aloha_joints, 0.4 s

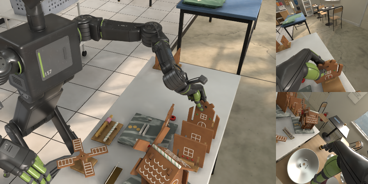R joints 55 73 -24 97 91 -87 -12, 463 -410 280, -1 -1 -100, 87 50 -1, 96, tips 15 -12 123, 21 106 124, 4 106 125, -13 107 122, -28 104 102. L joints 93 26 -101 69 56 -99 151, 642 281 164, 42 7 -90, 17 -98 1, 1, tips 15 -39 125, 24 -54 126, 6 -55 125, -9 -41 58, -21 -40 52. Torso joints 458. Base. Camera 1018 -634 954, -49 63 -60, 79 61 0
[1.620, 0.459, -1.766, 1.203, 0.975, -1.723, 2.628, 0.01, 0.015, -0.039, 0.125, 0.024, -0.054, 0.126, 0.006, -0.055, 0.125, -0.009, -0.041, 0.058, -0.021, -0.040, 0.052, 0.959, 1.274, -0.423, 1.686, 1.585, -1.517, -0.211, 1.00, 0.015, -0.012, 0.123, 0.021, 0.106, 0.124, 0.004, 0.106, 0.125, -0.013, 0.107, 0.122, -0.028, 0.104, 0.102, 0.458, 0.000, 0.000, 0.000]

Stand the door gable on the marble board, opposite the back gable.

[1.753, 0.526, -1.757, 1.320, 1.014, -1.746, 2.491, 0.00, 0.018, -0.064, 0.114, 0.021, -0.039, 0.120, 0.005, -0.045, 0.120, -0.010, -0.042, 0.057, -0.021, -0.041, 0.051, 0.953, 1.277, -0.422, 1.689, 1.587, -1.512, -0.211, 1.00, 0.015, -0.012, 0.123, 0.021, 0.106, 0.124, 0.004, 0.106, 0.125, -0.013, 0.107, 0.122, -0.028, 0.104, 0.102, 0.459, 0.000, 0.000, 0.000]
